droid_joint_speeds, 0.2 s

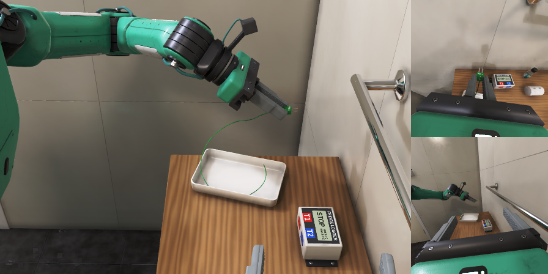R joints 36 26 3 107 -74 84 -42, 572 -200 326, 16 99 -7, 98 -15 10, 110. L joints 42 59 -39 132 -145 73 49, 589 262 193, 81 -14 -56, -18 -98 -1, 15. Torso joints 531. Camera 468 -508 716, -2 79 -61, 100 2 0

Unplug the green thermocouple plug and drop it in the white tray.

[0.00, 0.00, 0.00, 0.00, 0.00, 0.00, -0.01, 0.00, -0.06, -0.14, -0.21, 0.01, -0.25, 0.06, 0.12, 1.00, 0.002]
